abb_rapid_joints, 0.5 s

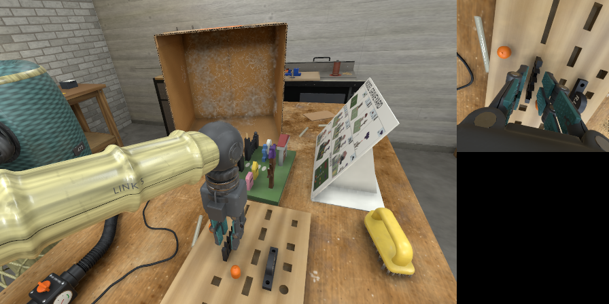R joints 118 60 58 110 -79 -78 -20, 691 -344 65, 0 0 -100, 91 -42 0, 27. Torso joints 588. Base. Camera 706 -678 479, 0 86 -51, 100 -5 -8
MoveAbsJ [118.1,59.7,58.0,110.1,-79.3,-78.4,-19.7], vmax, fine, tool0;
g_MoveTo 27.4;
Set_torso [587.8];
Set_base [0.0,0.0,0.0];

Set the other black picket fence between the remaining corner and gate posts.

MoveAbsJ [117.4,59.7,57.7,110.1,-79.8,-77.6,-19.7], vmax, fine, tool0;
